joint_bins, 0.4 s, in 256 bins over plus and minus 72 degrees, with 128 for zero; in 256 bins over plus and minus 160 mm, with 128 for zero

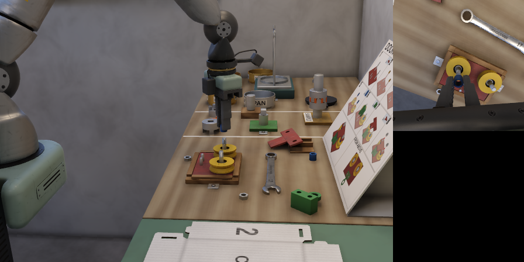R joints 45 33 -20 109 16 41 -14, 282 -428 102, 0 0 -100, -86 -50 0, 16. Torso joints 525. Camera -811 -531 459, 94 14 -32, 14 -99 -4

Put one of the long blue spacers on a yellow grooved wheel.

128 129 128 128 128 127 128 0 128
